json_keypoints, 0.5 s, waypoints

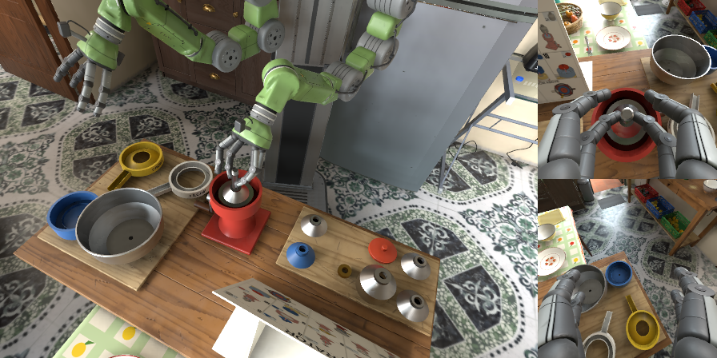R 463 -568 360, 51 -49 -71, -70 -72 0, 126, tips 18 -74 147, 18 74 147, -18 74 147, -18 -74 147. L 564 -189 235, 58 -38 -72, -54 -84 0, 46, tips 18 31 147, 18 -31 147, -18 -15 148, -18 14 148. Base. Camera 1051 -93 807, -65 -1 -76, -8 100 5
{"right": {"points": [401.7, -509.3, 445.1, 513.8, -515.6, 360.6, 412.2, -620.6, 360.0], "thumb": [18.4, -73.9, 146.7], "index": [18.4, 73.7, 146.7], "middle": [-18.4, 73.8, 146.7], "ring": [-18.4, -73.7, 146.7]}, "left": {"points": [494.4, -143.5, 321.5, 546.2, -216.3, 234.9, 581.9, -161.3, 234.9], "thumb": [18.4, 31.0, 146.6], "index": [18.4, -30.6, 146.6], "middle": [-18.4, -14.6, 147.8], "ring": [-18.4, 14.1, 147.6]}, "base": [0.0, 0.0, 0.000]}

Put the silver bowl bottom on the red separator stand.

{"right": {"points": [401.8, -509.4, 444.8, 513.9, -515.7, 360.2, 412.3, -620.7, 359.7], "thumb": [18.4, -73.8, 146.7], "index": [18.4, 73.6, 146.7], "middle": [-18.4, 73.6, 146.7], "ring": [-18.4, -73.6, 146.7]}, "left": {"points": [513.4, -123.5, 319.4, 535.6, -210.2, 232.9, 588.5, -171.5, 232.6], "thumb": [18.4, 30.8, 146.5], "index": [18.4, -31.3, 147.0], "middle": [-18.4, -1.9, 143.0], "ring": [-18.4, 1.6, 143.0]}, "base": [0.0, -0.1, 0.000]}
